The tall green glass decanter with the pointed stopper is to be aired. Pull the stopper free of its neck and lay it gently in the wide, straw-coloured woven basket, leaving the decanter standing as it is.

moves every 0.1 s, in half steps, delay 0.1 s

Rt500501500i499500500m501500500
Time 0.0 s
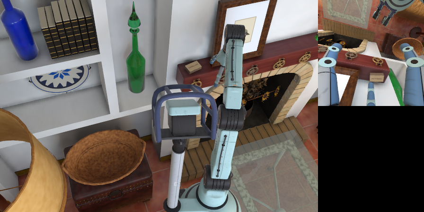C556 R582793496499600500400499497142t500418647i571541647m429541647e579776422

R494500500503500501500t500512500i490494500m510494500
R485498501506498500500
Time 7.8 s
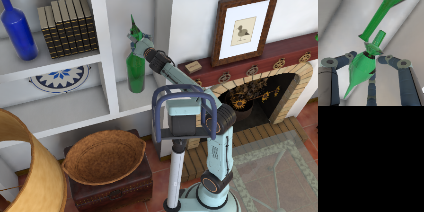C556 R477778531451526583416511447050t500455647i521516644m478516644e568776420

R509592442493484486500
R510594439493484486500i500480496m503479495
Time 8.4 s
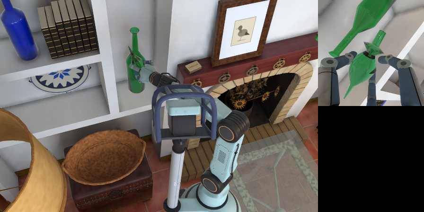C556 R480808511442540571430520432050t500455647i522516644m478516644e579773410

R501594444492484484500
R499598445491484482500
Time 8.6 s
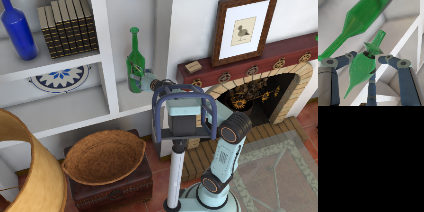C556 R480819505441545567435522428050t500455647i522516644m478516644e581773408

R495600446491484480500
R490600448491484480500
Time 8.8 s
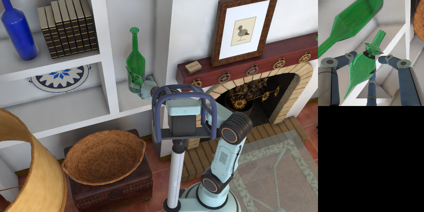C556 R480829499440551562441524423050t500455647i522516644m478516644e581773407

R483600453488486479500
R477602460487486477500
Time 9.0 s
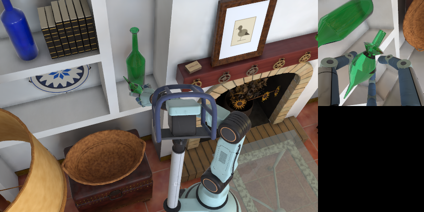C556 R479840494441557557447526419050t500455647i522516644m478516644e580773409

R472602465487486477500
R471602468487488477500
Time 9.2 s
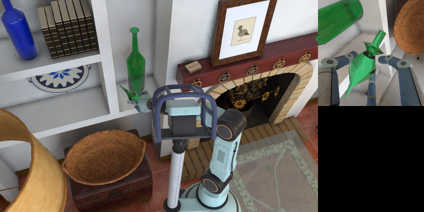C556 R476851490443565551454526415050t500455647i522516644m478516644e577773412

R470602470489488476500
R466604472489488476500
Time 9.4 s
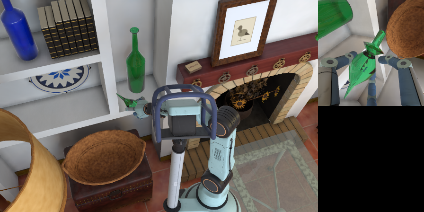C556 R473863486447572546460526412050t500455647i522516644m478516644e571774416

R465602474487488475500
R463598475487488475500
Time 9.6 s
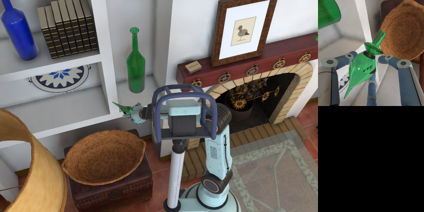C556 R470874483452578540466526410050t500455647i522516644m478516644e564777420

R463602475489488476500
R464602477489490476500
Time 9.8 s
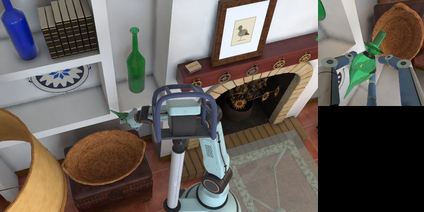C556 R466885481458584534473524407050t500455647i522516644m478516644e555780425

R464602477489490476500
R464602477489490476500
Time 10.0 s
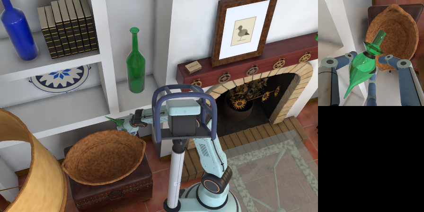C556 R462897478465589529478523405050t500455647i522516644m478516644e546785429

R464600477489490476500
R464600477489490476500
